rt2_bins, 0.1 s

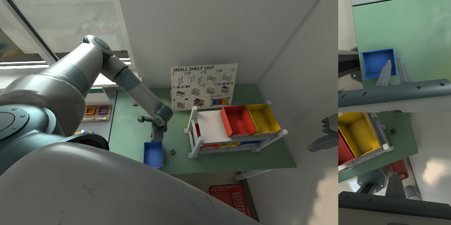R 504 -361 348, 0 1 -100, 1 -100 -1, 0. L 343 249 101, -13 22 -97, 86 51 0, 22. Base. Head 27 58. Camera 117 31 865, 47 24 -85, 45 -89 0

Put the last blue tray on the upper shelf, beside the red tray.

0 128 128 128 128 128 128 255 128 128 128 128 128 128 210 128 128 128 128 128
